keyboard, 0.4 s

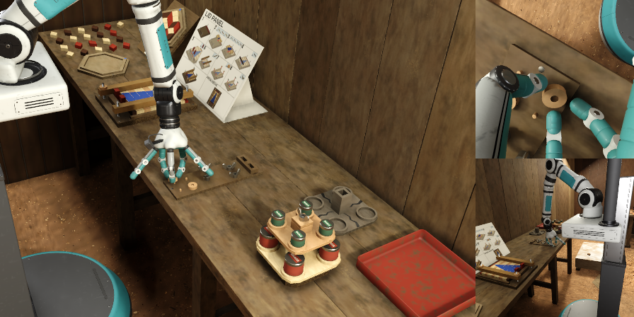R -145 998 1373, 7 94 -33, -5 33 94, 36, tips 0 -26 146, 113 -37 129, 16 21 147, -15 20 146, -113 -36 129. Base. Camera 1827, 3 56 83, 100 -5 0

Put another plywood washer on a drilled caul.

> f1 x9 thumb 0 5 0 middle -3 -5 0 ring 3 -4 0
